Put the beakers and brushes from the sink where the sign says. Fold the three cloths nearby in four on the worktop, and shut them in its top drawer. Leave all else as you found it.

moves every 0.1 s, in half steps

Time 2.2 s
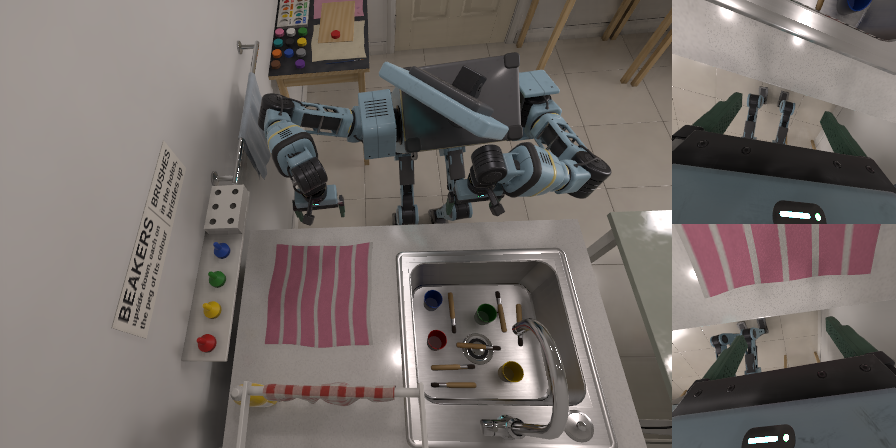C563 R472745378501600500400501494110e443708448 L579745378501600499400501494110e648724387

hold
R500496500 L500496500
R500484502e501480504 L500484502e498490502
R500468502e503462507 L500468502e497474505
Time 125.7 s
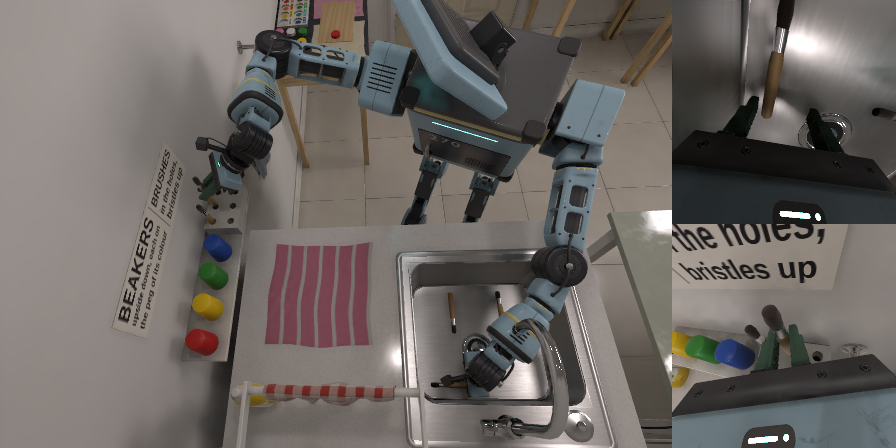C563 R399700377422558475470501595015e448673467 L571806271500600500502500600068e619729328

hold
L500502500
hold
hold
R500502500
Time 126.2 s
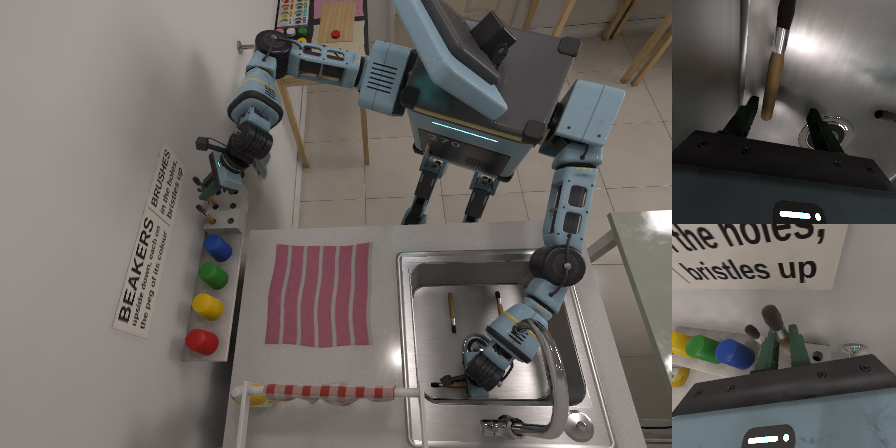C563 R399700377422558475470501595015e448673467 L571807271500600500502500600068e619730328

R500504500
R498508500
R498510500
R498512500
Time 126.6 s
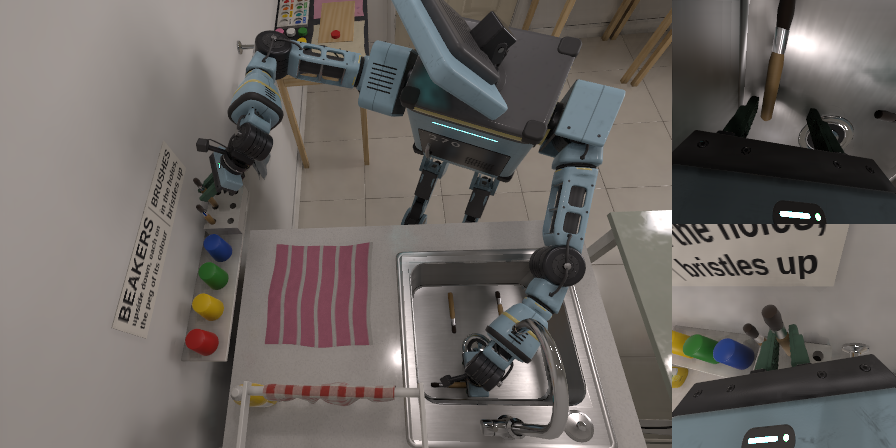C563 R399701377422558475470501595015e448673467 L571807271500600500502500600068e619730328

R500514500
R500516500
R500516500
R500520500
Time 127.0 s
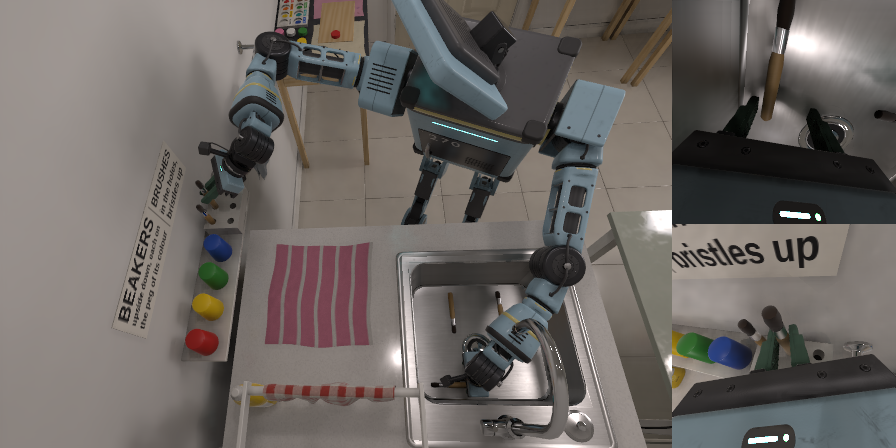C563 R399704377422558475470501595015e448674467 L571807271500600500502500600068e619730328

R500522500
R500524500
R502524500
R502520500
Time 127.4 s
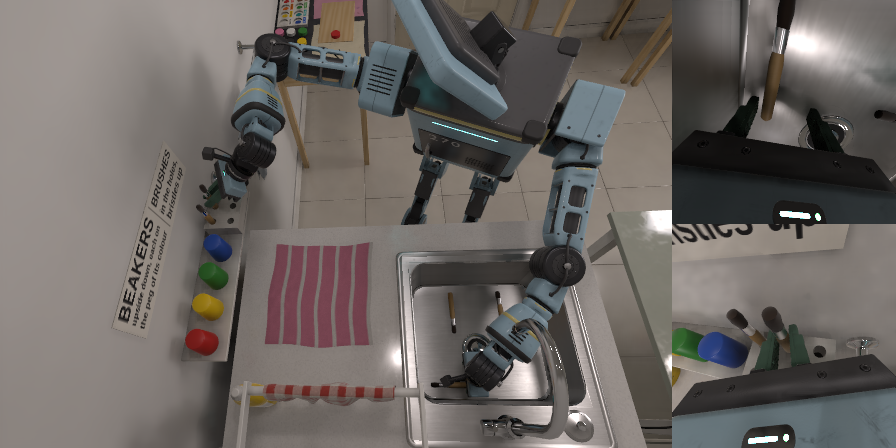C563 R399710377422557475470501595015e448676467 L571807271500600500502500600068e619730328

R500514500
hold
hold
hold
hold
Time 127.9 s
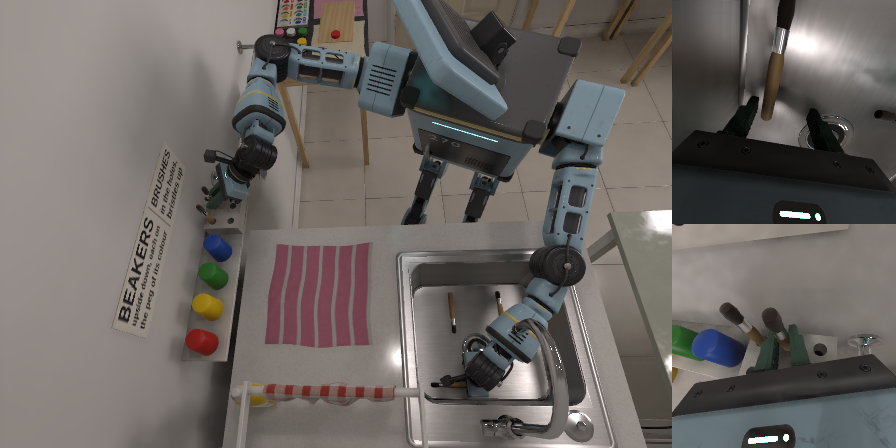C563 R399711377422558475470500595015e447676467 L571807271500600500502500600068e619730328

R500500500500500500512 L500500500500500500497
hold
L500500500500500500497
hold
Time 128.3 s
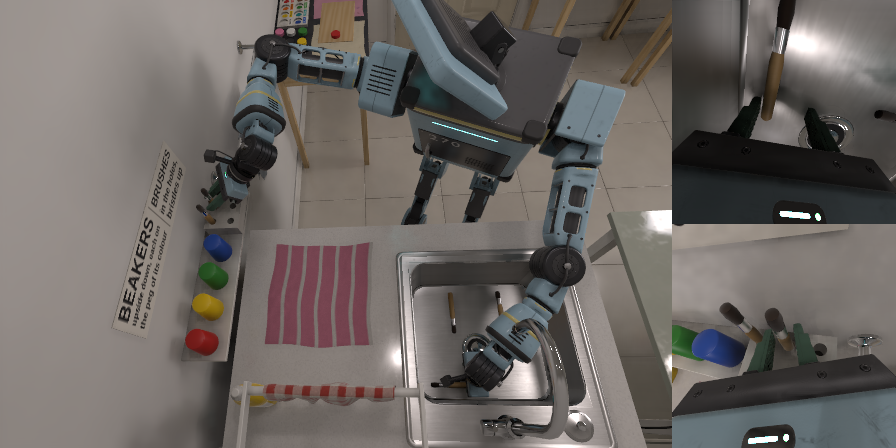C563 R399711377422557475470500595027e447676467 L571807271500600500502500600061e619730328

L500500500500500500497
hold
L500500500500500500497
hold
